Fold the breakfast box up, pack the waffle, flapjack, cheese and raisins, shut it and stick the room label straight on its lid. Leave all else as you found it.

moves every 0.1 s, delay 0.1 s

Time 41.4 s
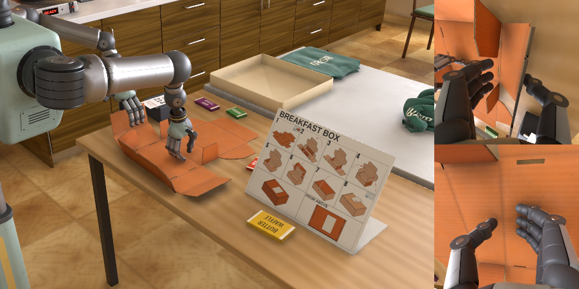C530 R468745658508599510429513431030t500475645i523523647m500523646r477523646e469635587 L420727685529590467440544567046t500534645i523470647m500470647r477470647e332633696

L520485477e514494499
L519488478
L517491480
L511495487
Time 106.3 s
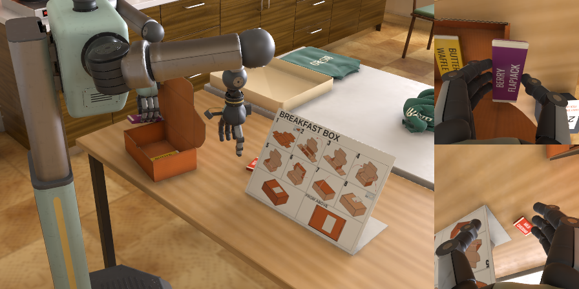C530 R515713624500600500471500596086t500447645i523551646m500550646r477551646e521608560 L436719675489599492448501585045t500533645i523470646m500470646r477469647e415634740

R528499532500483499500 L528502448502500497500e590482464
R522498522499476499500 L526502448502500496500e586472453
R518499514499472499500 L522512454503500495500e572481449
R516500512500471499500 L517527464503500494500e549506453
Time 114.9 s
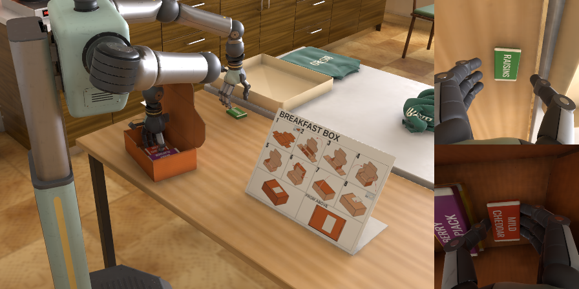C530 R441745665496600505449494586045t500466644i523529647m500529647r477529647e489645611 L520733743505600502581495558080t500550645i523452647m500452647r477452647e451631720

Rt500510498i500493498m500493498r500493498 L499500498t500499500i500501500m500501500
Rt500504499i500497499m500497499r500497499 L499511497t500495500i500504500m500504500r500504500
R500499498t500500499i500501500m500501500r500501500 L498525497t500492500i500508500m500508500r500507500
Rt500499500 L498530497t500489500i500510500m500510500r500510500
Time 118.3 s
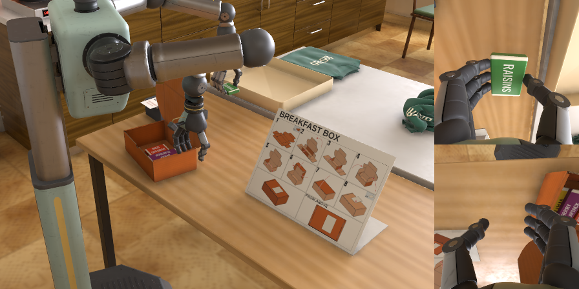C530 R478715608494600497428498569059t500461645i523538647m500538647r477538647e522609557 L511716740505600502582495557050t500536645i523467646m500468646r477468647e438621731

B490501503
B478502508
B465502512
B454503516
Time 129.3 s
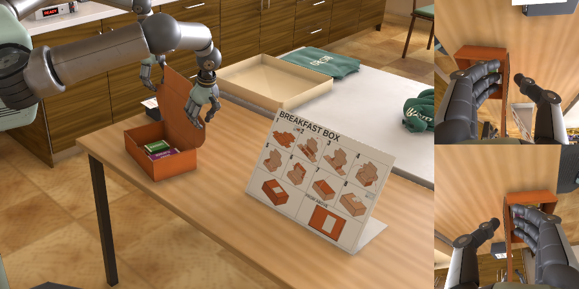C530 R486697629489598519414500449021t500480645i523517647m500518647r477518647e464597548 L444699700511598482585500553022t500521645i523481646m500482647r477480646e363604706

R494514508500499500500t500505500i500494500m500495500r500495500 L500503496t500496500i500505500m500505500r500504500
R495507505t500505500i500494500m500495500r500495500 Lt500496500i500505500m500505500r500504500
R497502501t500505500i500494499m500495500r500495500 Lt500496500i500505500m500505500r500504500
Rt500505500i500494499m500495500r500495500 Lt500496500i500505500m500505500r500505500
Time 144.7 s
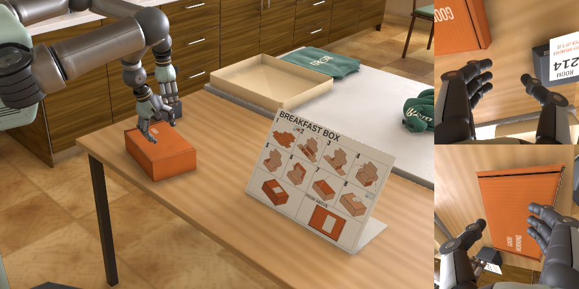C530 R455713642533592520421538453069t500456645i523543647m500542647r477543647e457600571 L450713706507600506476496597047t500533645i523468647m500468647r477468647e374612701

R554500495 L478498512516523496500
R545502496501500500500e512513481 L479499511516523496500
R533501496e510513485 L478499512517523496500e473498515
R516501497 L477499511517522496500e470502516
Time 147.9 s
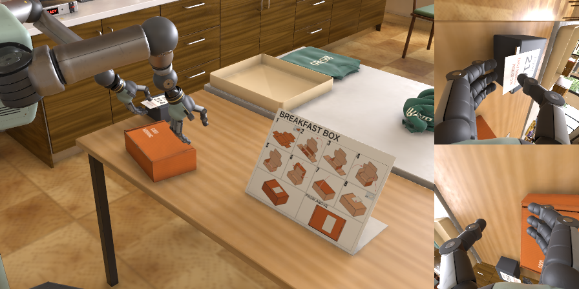C530 R479713640536591523422542454069t500456645i523543647m500542647r477543647e461604563 L427730728555571543555430545031t500526645i523476647m500477647r477476647e327630718

Lt500495500i500505500m500506500r500505500
Lt500495500i500505500m500506500r500505500
Lt500495500i500505500m500506500r500505500
Lt500495500i500505500m500506500r500505500
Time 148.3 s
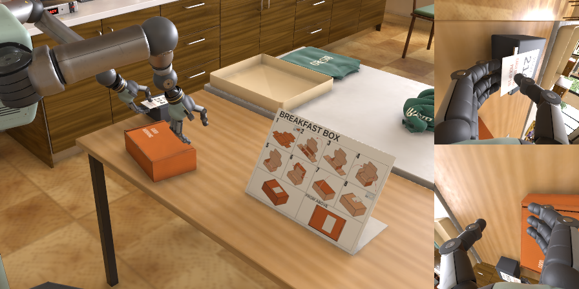C530 R479713640536591522422542454069t500456645i523543647m500542647r477543647e461604563 L427730729555571543555430545017t500520645i523482647m500485647r477482647e328631718

Lt500495500i500505500m500506500r500505500
Lt500495500i500505500m500506500r500505500
Lt500495500i500505500m500506499r500505500
Lt500495500i500505500r500505500
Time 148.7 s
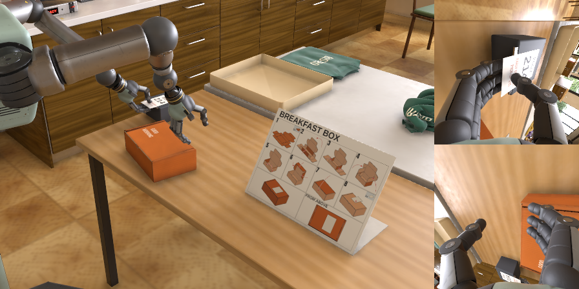C530 R479713640536591522422542454069t500456645i523543647m500542647r477543647e461604563 L427730729555571543555430545007t500516645i523487647m500491647r477488647e328631718

Lt500495500i500506500r500505500
Lt500500499i500506500r500505500
Lt500496498i500501499m500503499r500501499
L500498499t500494497i500500498m500504498r500501498
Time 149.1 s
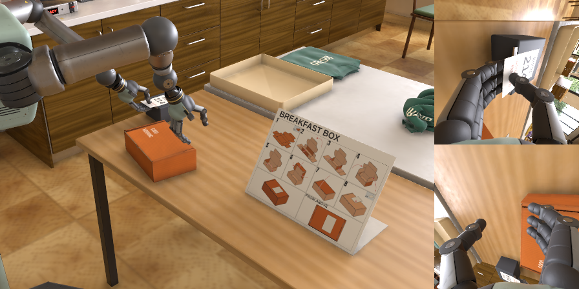C530 R479713640536591523422542454069t500456645i523543647m500542647r477543647e461604563 L427730729556571543555430545002t500513645i523495647m500493647r477494647e328630718

L502490501t500492497i500501498m500505498r500501498
L504482502
L506477504m500505498r500501500
L507477504i500501500m500506498r500501500e503489501
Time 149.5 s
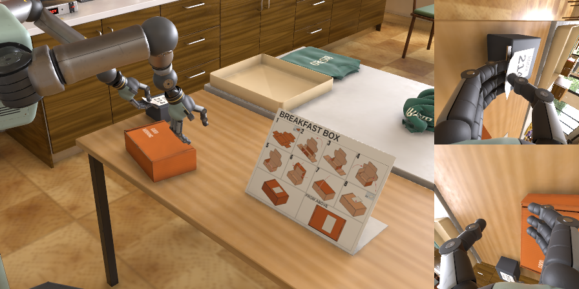C530 R479713640536591522422542454069t500456645i523543647m500542647r477543647e461604563 L429726730556571544555429545000t500509644i523495645m500494647r477495645e327629718

L510473507t500495498i500502500m500507498r500502500
L512474506t500494498
L512477493500501500500t500493498m500507497r500502500
L511482475t500493497i500502499m500508496
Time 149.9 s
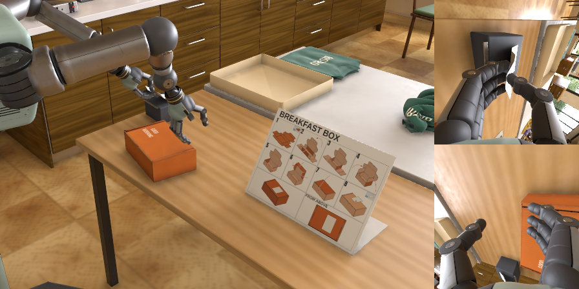C530 R479713640536591522422542454069t500456645i523543647m500542647r477543647e461604563 L433716732556571543555429545000t500509644i523497645m500495647r477496645e327624718

L509487458500502500500t500492496i500502499m500509496r500502499
R500499498 L507492447t500491496i500503499m500511495r500503499e525498498
L506495443501502500500t500491496e530501495
L507496442501503500500t500490496i500502499m500512495e534503492
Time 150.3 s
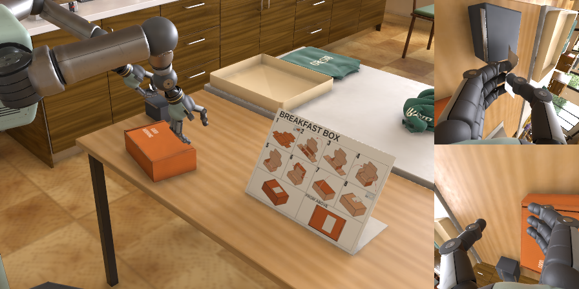C530 R479713640536591522422542454069t500456645i523543647m500542647r477543647e461604562 L437711717557571542556430543000t500508644i523499644m500494647r477498644e334623718

L506497444t500490495i500502499r500502499e538504491
L506495442500502500500t500489495i500502499m500513494r500502499e544505487
L505496443500503500500t500489495m500514494r500503499e545506484
L506495444m500515493r500502499e550508479
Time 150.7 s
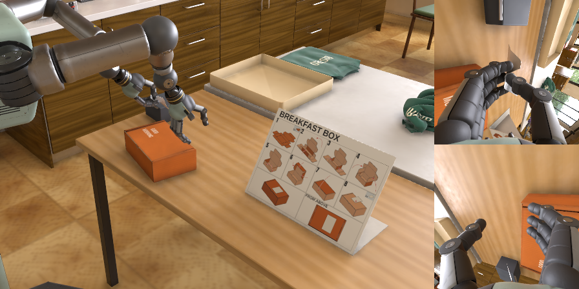C530 R479713640536591523422542454069t500456645i523543647m500542647r477543647e461604563 L440709692558571540558429541000t500507643i523501643m500494647r477500644e349624714

R500498499500500500500 L507494443500502500500i500502500e555506472
L506496442500502500500e560500464
L506496443500502501500e563486455
L506496444500502501500t500489495m500516493e562474447
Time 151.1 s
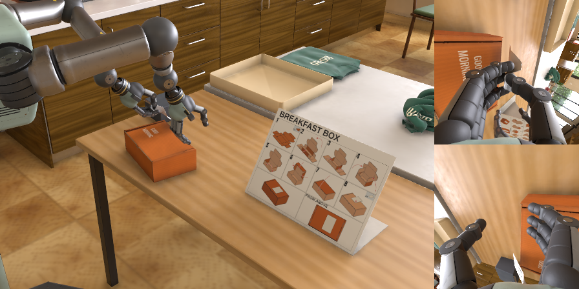C530 R479713640535591522422542454069t500456645i523543647m500542647r477543647e461604563 L443708668560571537559429539000t500506644i523502643m500494647r477502643e372626703

L504497456e548472450
L502497468500501500500e533476460
L500498482e517486477
R498499501
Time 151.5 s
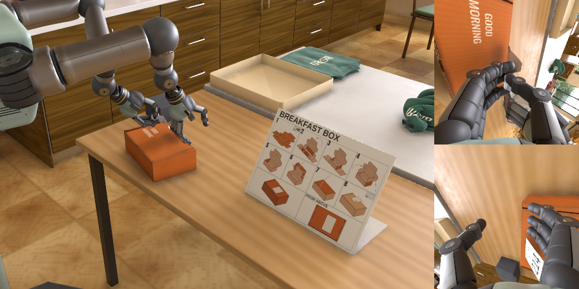C530 R479713640535591522422542454069t500456645i523543647m500542647r477543647e461604563 L446706647561570536560429537000t500506644i523503643m500494648r477502643e394614680

Lm500517492r500501500
hold
hold
hold
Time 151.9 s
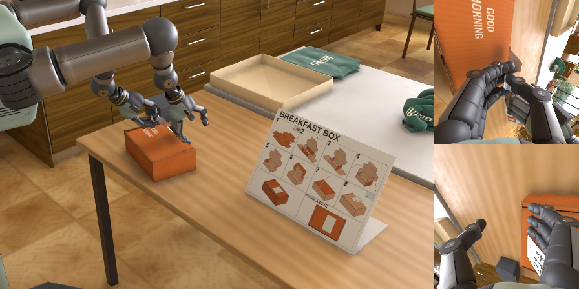C530 R479713640535591522422542454069t500456645i523543647m500542647r477543647e461604563 L445706647561571535560429537000t500506644i523503643m500494648r477502643e394614680

L500507500e503499497
R499498499 L500515501e506497492
L498518500501500500500
R498499502 L495517497m500518491
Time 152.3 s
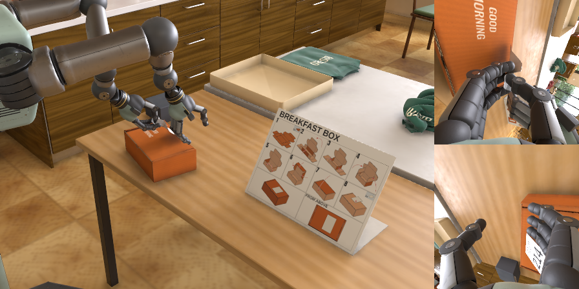C530 R479713640535591522422542454069t500456645i523543647m500542647r477543647e461604563 L446710647561571536560429537000t500506644i523503643m500494648r477503643e395613678

R489502515 L492516495
R480506530 L490514494
R474507540 L489514495
R473506543500501500500 L489514495
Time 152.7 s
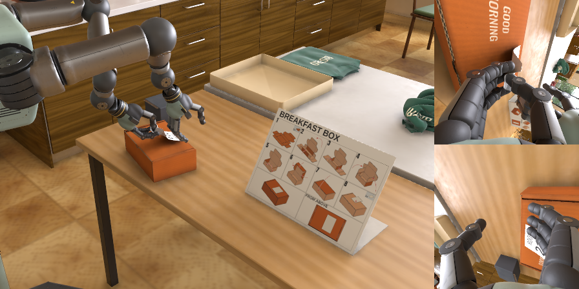C530 R474715649535591522422542454069t500456645i523543647m500542647r477543647e457608573 L443718645561571536561429536000t500506644i523503643m500494648r477503643e398620674

R480509531 L493508497
R488514517
R495517505
R498517499 Lt500490496m500519491
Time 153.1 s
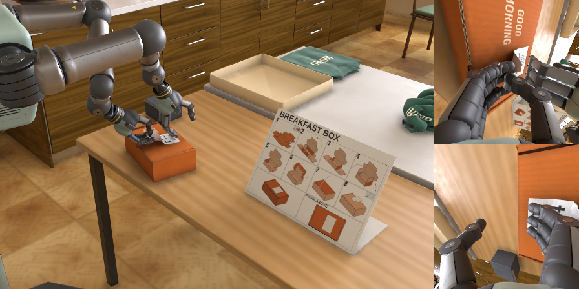C530 R466720661535591522421542455069t500456645i523543647m500542647r477543647e451614583 L441721645561571536560429537000t500506644i523503643m500494648r477503643e398622673

R495511496
R491507493e499501502
R489506492i500504501m500504501r500505501e499499501
R488505492i500507501m500507501r500507501e500501500
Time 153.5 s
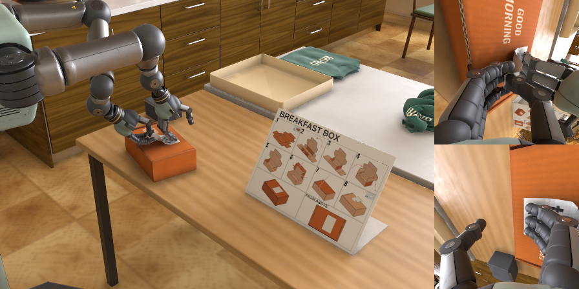C530 R465722660535591522421542455064t500456645i523538646m500538646r477538646e451614583 L441721645561571536560429536000t500507644i523503643m500494648r477503643e398622673

R491505494i500509501m500509501r500509501e501505499
Ri500510501m500510501r500510501 Li500501500m500520490r500501500
R497505497i500511501m500511501r500511501
Ri500512500m500512500r500512500
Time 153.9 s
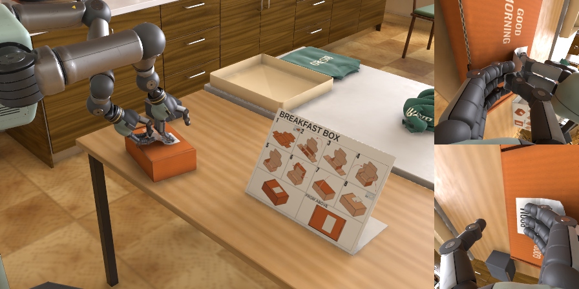C530 R462722658536591522421542455064t500455645i523537646m500537646r477538646e452614583 L441721645561571536561429536000t500506644i523503643m500494648r477503643e398622673

Ri500513500m500513500r500513500
Ri500513500m500513500r500513500
Ri500513500m500513500r500513500
Rm500513500 L500499500
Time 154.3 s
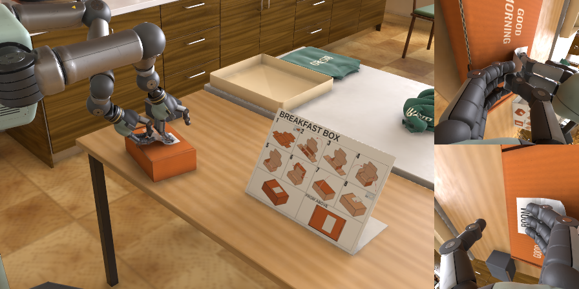C530 R462722659535591522421542455067t500455645i523541646m500541646r477541646e452614582 L441721645561571536561429536000t500507644i523503643m500494648r477504643e398622673

Ri500513500m500513500r500513500 Lt500489495i500502499m500521489
hold
Rm500512500 L499500500
Rm500512500
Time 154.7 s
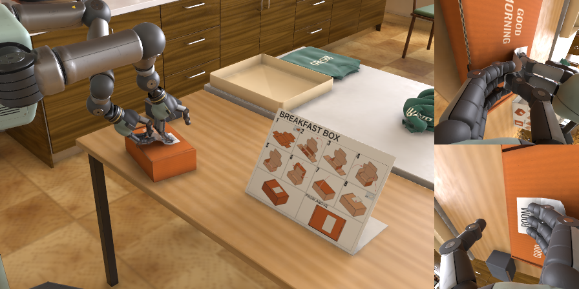C530 R462722659535591522421542455069t500455645i523542646m500542646r477542646e452614582 L441721645561571536561429536000t500506644i523504643m500494648r477504643e398622673

Ri500512501 Lt500495498i500501500m500511495
Lt500499500i500499500m500501500
Rm500512501r500512501 Lt500501500m500499500r500499500
Li500499500
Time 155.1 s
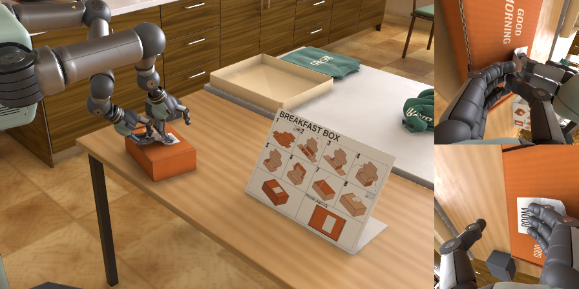C530 R462722658535591522421542455070t500456645i523543647m500544646r477544646e452614582 L441721645561571536560429537000t500507645i523504643m500494648r477504643e398622673

Lt500501499i500498500m500500499r500498500
Rm500510500r500510500 Lt500502499i500498500m500499499r500498500
Lt500506500i500494501m500495500r500494501
Lt500510500i500487502m500490499r500487502
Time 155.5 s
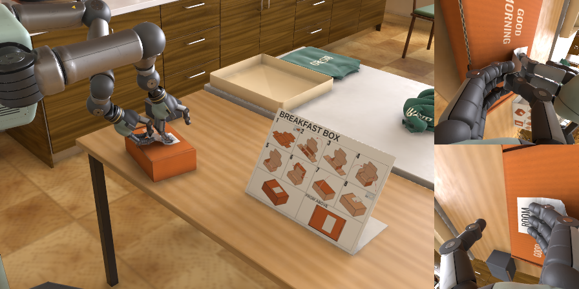C530 R462721659535591522421541455071t500456645i523544647m500544647r477544647e452614582 L441721645561571536560429536000t500508644i523502643m500492648r477502643e398622674

Ri500510500 Lt500512501i500484502m500488498r500483503
R496508497500499499500m500509500r500509500 Lt500510501i500484503m500487498r500484503
L498499499i500489502m500489498r500489502
R498509497r500506500 Lm500491498
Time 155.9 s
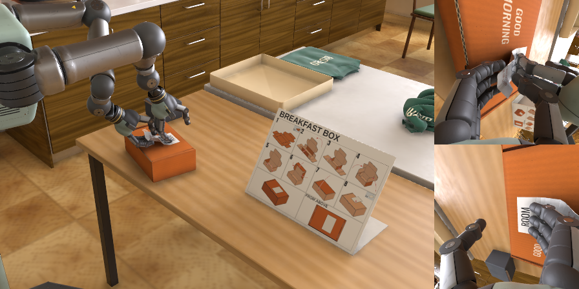C530 R462721658534591522421541454073t500456645i523546647m500546647r477547647e452613582 L441721645561570536560429536021t500519644i523485646m500480646r477484646e398622674

Ri500506500m500506500r500505500
Rm500505500r500504500 Lt500505501m500496499
Ri500505500m500504500r500503500 Lt500506501i500499500m500497500r500499500
Ri500504500m500503500 Lm500499500
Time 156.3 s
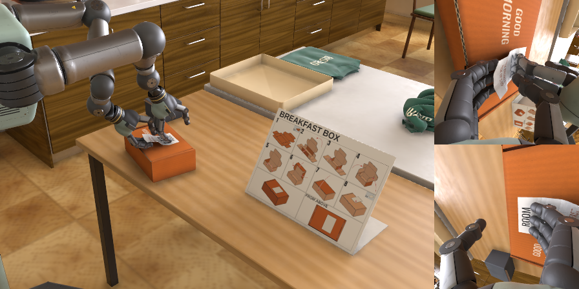C530 R462721658534592522421540454073t500456645i523546647m500546647r477547647e452613582 L441721645561570536560429536025t500519644i523481647m500476645r477481647e398622674

Ri500504500m500503500r500502500 Lt500506501m500500501
Ri500503500m500502500r500502500 Lt500507502
Rr500501500 Lm500501501
Ri500503500m500502500 L497498498t500507502m500502501e502496497
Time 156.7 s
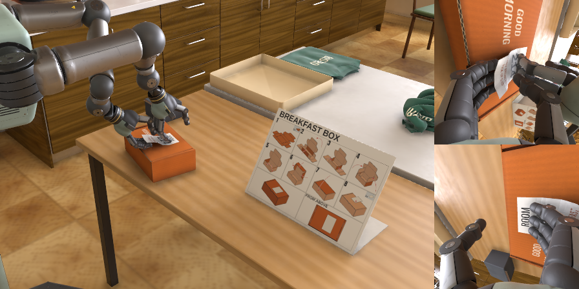C530 R462721658534592521421540454072t500456645i523545647m500545647r477546646e452613582 L441721645561571536560429536026t500520644i523480647m500476646r477480647e398622674

Ri500503500m500502500r500501500 L492496494e507490486
Ri500503500m500502500 L486496491m500501500e510487478
Ri500503501m500502501r500501501 L484496491t500502501m500501500e509490479
Rm500502501 L483495494500500501500t500497499e505493489
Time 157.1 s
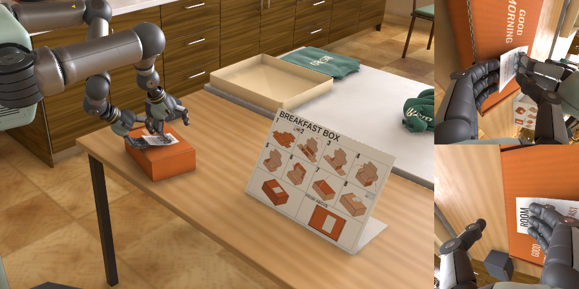C530 R461722658534592521421540454071t500455645i523544646m500544646r477544646e452614582 L437720643561570536560429536029t500525646i523480647m500478647r477480647e401619668

Ri500503501r500501501 L481494500499500503500m500501500e499494502
R496507496 L476489509497500506500e491487520
R487507491r500501501 L466484519495500509500e477478542
R480506487 L462479529493498510500e461470560
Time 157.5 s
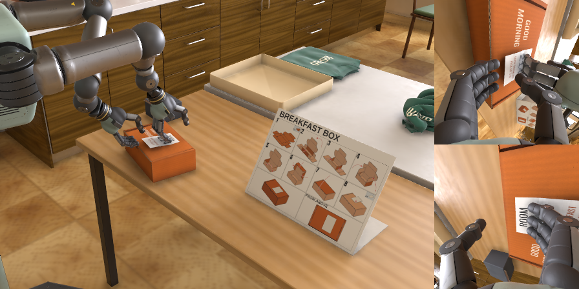C530 R461722658534591522421541454068t500455645i523541646m500541646r477541646e452614582 L429718643558574534564433538026t500523645i523480647m500479647r477480647e401615668

R475505485i500508501r500506501 L462480535492496511500t500499500e446472568
R473504484m500508501 L466484541491492510500e431477571
R474504484i500510501m500509501r500509501 L473489546489489509500e418485567
R476504486i500510500m500509500 L478493550489486507500
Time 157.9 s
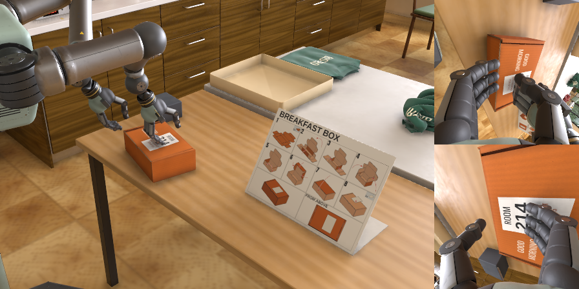C530 R452722652535591522421542455067t500455645i523540647m500540647r477539647e452613582 L413710658544585528570448549025t500522645i523480647m500480647r477480647e380603695

R477504486i500510500r500508500 L482494550490485506500e416507544
R484495485m500508500r500508500 L484495545491487506500e426515531
R495480485500501500500i500509499r500508499 L487497537492489505500e446511517
R509471478501504501500i500501499m500501500r500501499 L491497524495492504500
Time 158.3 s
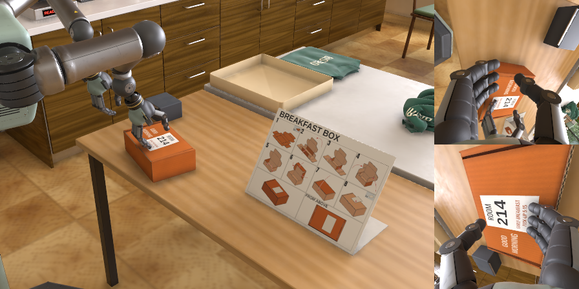C530 R443721646535591522421541454075t500455645i523548647m500547647r477546647e453610580 L403708681529593520561466572025t500522645i523480647m500480647r477480647e339605716

R520475464502508503500i500495500m500496500r500497500 L497498509
R527485453502511504500i500494500m500495500r500496500e522486455 L500499499
R529490451501513505500
R528492452501513506500r500498500
